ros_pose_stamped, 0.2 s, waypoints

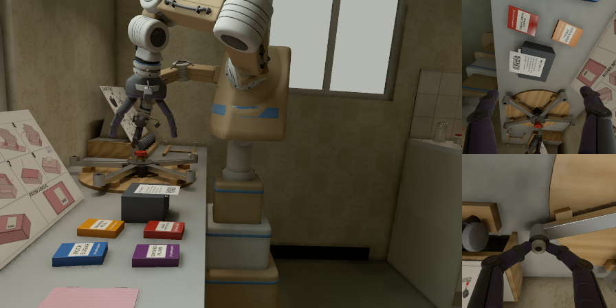R 471 -287 862, 26 2 -97, -1 100 1, 18, tips 0 -18 145, 0 17 145. L 289 393 1018, 9 -30 -95, 96 28 0, 126, tips 0 75 146, 0 -74 147. Base. Camera 131 1176 1125, -8 -98 -19, -100 7 6
right_pose: {position: {x: 0.4707, y: -0.2869, z: 0.8622}, orientation: {x: -0.002, y: 0.992, z: 0.008, w: 0.129}}
right_gripper: {position: 0.0185}
right_thumb: {thumb_x: 0.0000, thumb_y: -0.0184, thumb_z: 0.1455}
right_index: {index_x: 0.0000, index_y: 0.0167, index_z: 0.1447}
left_pose: {position: {x: 0.2890, y: 0.3931, z: 1.0183}, orientation: {x: 0.593, y: 0.789, z: -0.095, w: 0.127}}
left_gripper: {position: 0.1261}
left_thumb: {thumb_x: 0.0000, thumb_y: 0.0746, thumb_z: 0.1460}
left_index: {index_x: 0.0000, index_y: -0.0741, index_z: 0.1466}
base: {forward: 0.0000, left: 0.0000, turn_left: 0.000}

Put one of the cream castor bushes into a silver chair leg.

right_pose: {position: {x: 0.4703, y: -0.2879, z: 0.8593}, orientation: {x: -0.002, y: 0.992, z: 0.007, w: 0.128}}
right_gripper: {position: 0.0255}
right_thumb: {thumb_x: 0.0000, thumb_y: -0.0218, thumb_z: 0.1455}
right_index: {index_x: 0.0000, index_y: 0.0217, index_z: 0.1458}
left_pose: {position: {x: 0.2892, y: 0.3931, z: 1.0182}, orientation: {x: 0.593, y: 0.789, z: -0.094, w: 0.126}}
base: {forward: 0.0001, left: -0.0001, turn_left: 0.000}
